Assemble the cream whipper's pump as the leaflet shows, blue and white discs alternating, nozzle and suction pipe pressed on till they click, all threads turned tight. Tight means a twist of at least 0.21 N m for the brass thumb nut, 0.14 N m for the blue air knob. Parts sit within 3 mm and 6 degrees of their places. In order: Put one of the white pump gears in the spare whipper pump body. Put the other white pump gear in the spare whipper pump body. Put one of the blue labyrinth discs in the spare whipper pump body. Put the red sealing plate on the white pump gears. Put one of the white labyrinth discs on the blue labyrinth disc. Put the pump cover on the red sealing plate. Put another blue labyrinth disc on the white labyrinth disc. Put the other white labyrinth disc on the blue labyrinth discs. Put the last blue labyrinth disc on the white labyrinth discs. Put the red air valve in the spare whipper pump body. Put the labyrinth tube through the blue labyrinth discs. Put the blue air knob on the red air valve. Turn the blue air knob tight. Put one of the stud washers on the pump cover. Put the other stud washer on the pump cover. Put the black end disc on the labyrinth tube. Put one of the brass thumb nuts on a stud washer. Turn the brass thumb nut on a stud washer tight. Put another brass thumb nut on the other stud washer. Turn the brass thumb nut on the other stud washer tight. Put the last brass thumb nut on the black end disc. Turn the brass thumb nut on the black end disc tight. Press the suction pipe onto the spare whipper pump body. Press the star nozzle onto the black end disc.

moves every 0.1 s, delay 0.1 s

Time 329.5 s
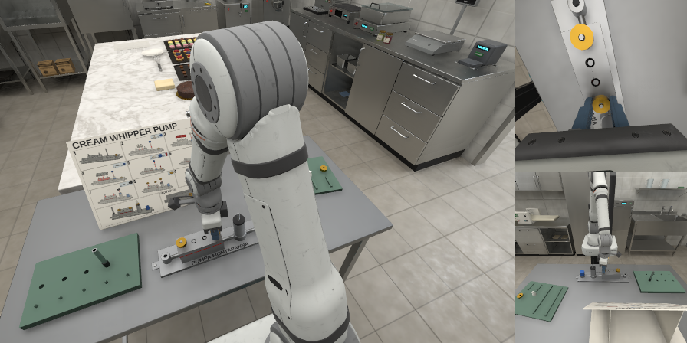C543 R472662355500600500484500599027e502525311

R502500499500513500500
R502499499500513500500
R502499499500513500500
R502499499500513500500
R502499499500513500500
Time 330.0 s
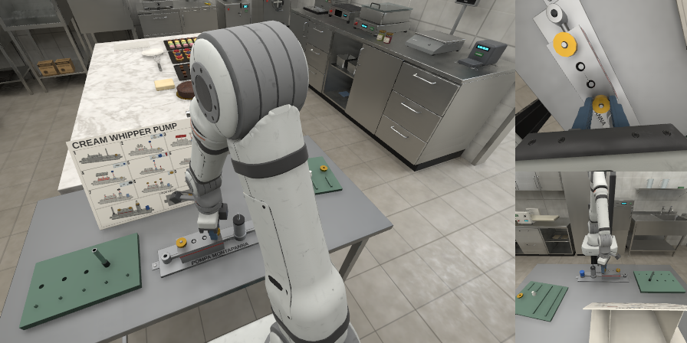C543 R472662355500600500507500600027e502525311

R502499499500513500500
R502499499500513500500
R502500499500512500500
R502500499500513500500
R502500499500513500500
